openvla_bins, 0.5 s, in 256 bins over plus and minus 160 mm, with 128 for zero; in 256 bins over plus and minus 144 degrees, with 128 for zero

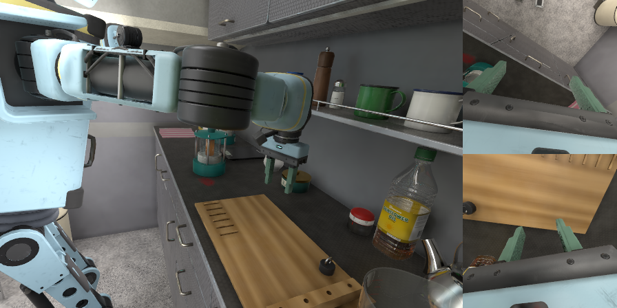R 125 79 640, -8 94 33, -69 -29 66, 54. L -391 -237 953, -8 94 32, -66 -29 70, 110. Base. Camera 402, 8 -94 -32

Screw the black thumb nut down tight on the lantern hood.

178 184 52 128 131 129 126 128 128 128 128 128 128 255 128 128 128
